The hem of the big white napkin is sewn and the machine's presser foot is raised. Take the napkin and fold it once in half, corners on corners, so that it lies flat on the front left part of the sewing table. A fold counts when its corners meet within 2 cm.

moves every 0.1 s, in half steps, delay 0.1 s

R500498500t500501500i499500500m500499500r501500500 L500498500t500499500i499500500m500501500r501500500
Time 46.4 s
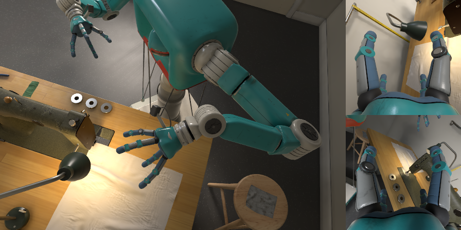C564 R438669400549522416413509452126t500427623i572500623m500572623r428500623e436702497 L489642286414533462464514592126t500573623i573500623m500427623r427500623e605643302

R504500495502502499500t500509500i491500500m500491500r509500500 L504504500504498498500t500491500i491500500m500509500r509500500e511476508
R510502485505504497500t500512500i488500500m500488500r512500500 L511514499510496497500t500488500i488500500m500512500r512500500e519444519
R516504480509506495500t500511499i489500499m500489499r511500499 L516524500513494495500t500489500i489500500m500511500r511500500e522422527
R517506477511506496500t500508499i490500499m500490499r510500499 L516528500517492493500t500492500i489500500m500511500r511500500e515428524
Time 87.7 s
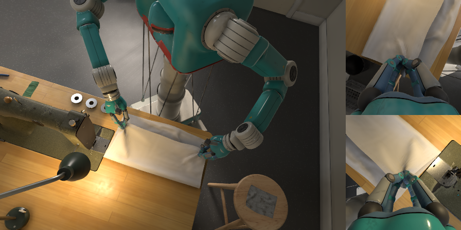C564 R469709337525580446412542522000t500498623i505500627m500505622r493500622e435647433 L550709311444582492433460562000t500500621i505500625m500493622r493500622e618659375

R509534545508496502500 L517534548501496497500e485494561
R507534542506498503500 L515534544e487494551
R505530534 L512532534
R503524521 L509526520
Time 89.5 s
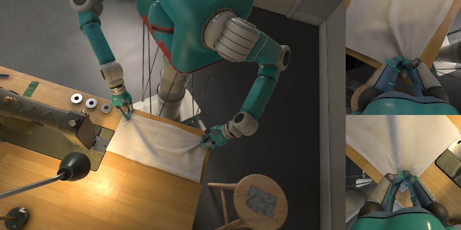C564 R472719351524584451410538522000t500498623i505500627m500505622r493500622e432652440 L554719324446583491431461561000t500500621i505500625m500493622r493500622e614657391

R501504511
R500510504e500500500
R501508502
R500502500
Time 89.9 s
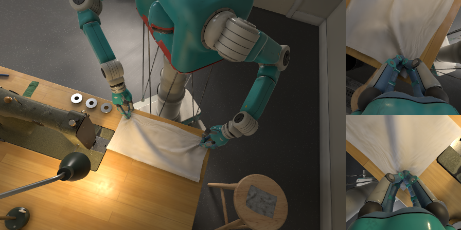C564 R472719353524584451410539522000t500498623i505500627m500505622r493500622e431652441 L554719324446583491431461561000t500500621i505500625m500493622r493500622e614657391

hold
hold
R503496494t500527475i456500453m500464462r537500463 L494496501t500475477i460500455m500535464r535500464
R507490487t500508490i475500478m500483484r518500485 L486492499t500494492i479500481m500516486r516500486
R507490485t500483500i502500493m500513499r488500499 L485490497t500519501i509500495m500488499r488500499
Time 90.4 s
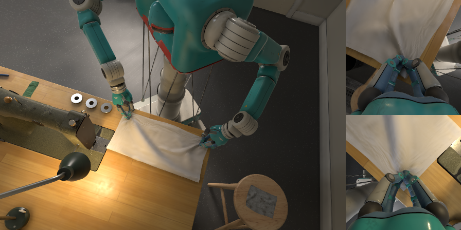C564 R472719352524584451410538522000t500497623i505500627m500505622r493500622e431651441 L553719324446584491430461561000t500500621i506500625m500493622r493500622e614657391

R505488488t500474501i529500499m500525501r477500501 L489486497t500529502i524500498m500477501r477500501
R504476495t500476502i525500498m500527502r475500502 L494472497i523500500m500473503r475500502
R500462500t500485501m500517502r483500502 L494454489499504503500t500516502m500483503r484500503
R497446506497500499500i509500499r493500501 L489440472499514510500m500493501
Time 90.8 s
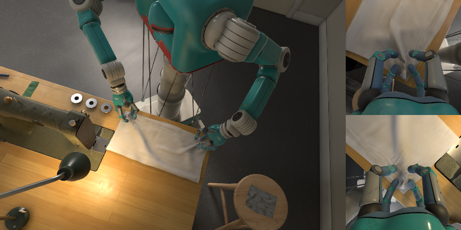C564 R473715350524584451410538522041t500473623i525500623m500527623r473500623e432650439 L551715323446584491431461561041t500527623i525500623m500472623r472500622e614657389

R495434512496500497500e469470515 L480434451499524514500t500502500m500499500r499500500
R492426514494500497500e465466519 L476430440499524514500
R490424515494500497500e466468521 L477428437500520512500
R492426518494500497500e469470522 L476426440500518509500
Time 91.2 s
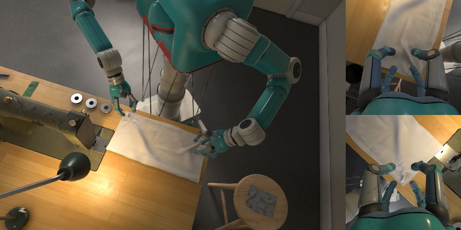C564 R472703352525582449411540521048t500469623i530500623m500530623r469500623e426644442 L547703314439579498443457570048t500530623i530500623m500469623r470500623e620656375

R493430517495500498500 L478432444499516507500
R493438513495500498500 L482440451499512507500
R494452510 L487452459501510506500
R497472506 L492470477
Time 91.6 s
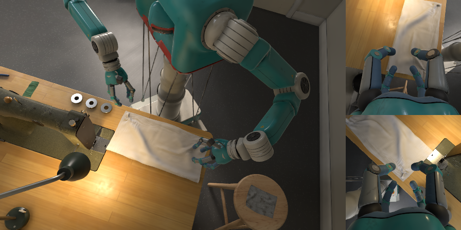C564 R471688355527579445412543519048t500469623i530500623m500531623r469500624e420638446 L542688301434575507455453576048t500530623i530500623m500469623r470500623e621654356

R499488503
hold
hold
hold
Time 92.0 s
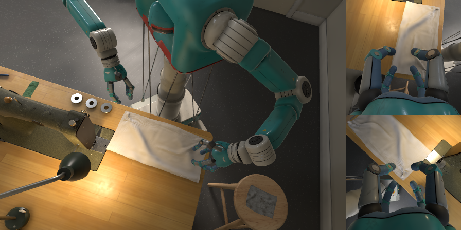C564 R470685356527579445412543519048t500469623i530500623m500531623r469500624e419637447 L541685299433574508456453576048t500530623i530500623m500469623r470500623e621654351

hold
hold
L501500502
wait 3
R498490513497500499500t500492500i509500500m500508500r492500500 L528490505t500509500i508500500m500492500r492500500
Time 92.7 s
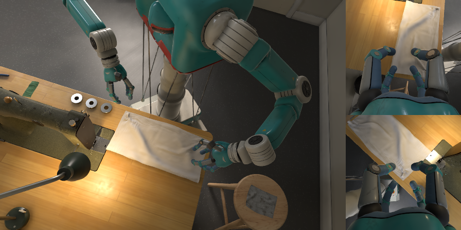C564 R470685356527579445412543519048t500469623i530500623m500531623r469500624e419637447 L542686299433574508456453576048t500530623i530500623m500469623r470500623e621654351

R496480525496500497500t500483500i517500500m500517500r484500500 L556480510t500517500i517500500m500483500r483500500
R494472535495500498500t500477500i524500500m500524500r477500500 L572472515498500501500t500523500i524500500m500476500r476500500e514484551
R492470539495500498500t500474500i527500500m500527500r473500500 L575472516t500526500i527500500m500473500r473500500e500504555
R491472537495500498500t500473500i528500500m500528500r472500499 L577472515t500527500i528500500m500472500r472500500e491518550
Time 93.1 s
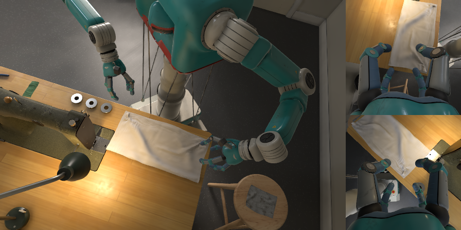C564 R469682360528577443412545518078t500454624i545500623m500545623r456500624e416636452 L551682301433574507456453577077t500546624i545500624m500455624r455500623e624651358

R493474533496500497500t500482499 L575474516t500518499i520500499e493510542
R496478530496500497500t500491499 L565478515t500509499m500490499e496504530
R495480523 L553480510e495506521
R498488513 L531488506e494508510
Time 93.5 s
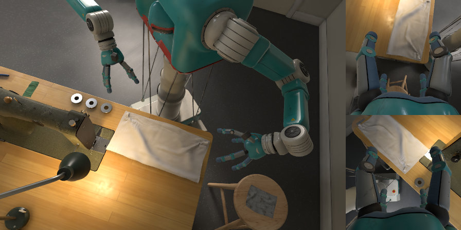C564 R468677367529575440413547517126t500428623i572500623m500572623r428500623e413635459 L567677304433574507456453577126t500572623i572500624m500428623r428500623e623653368

hold
hold
hold
hold
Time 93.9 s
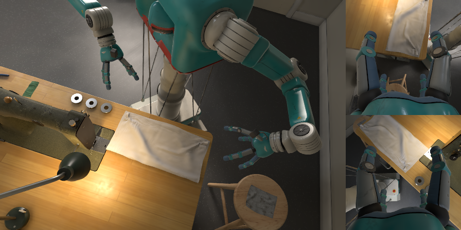C564 R468675369529575440413547517126t500427623i573500623m500573623r428500623e412634461 L571676305433574507456453576126t500573623i573500623m500427623r427500623e622654369

hold
hold
hold
hold
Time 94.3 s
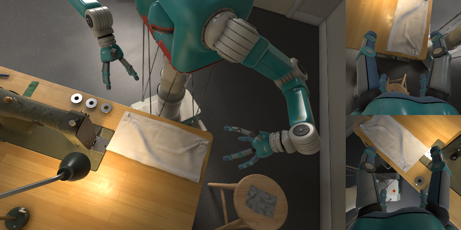C564 R468676369529575440413547516126t500427623i573500623m500573623r428500623e412634461 L571676305433574508456453576126t500573623i573500623m500427623r427500623e622654369

hold
hold
hold
hold
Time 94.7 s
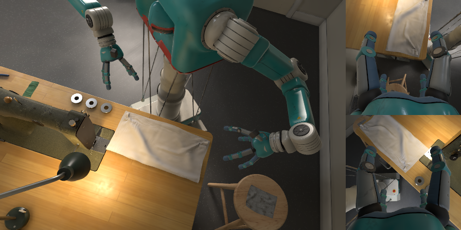C564 R468675369529575440413547516126t500427623i573500623m500573623r428500623e412634461 L571676305433574508456453576126t500573623i573500623m500427623r427500623e622654369

done
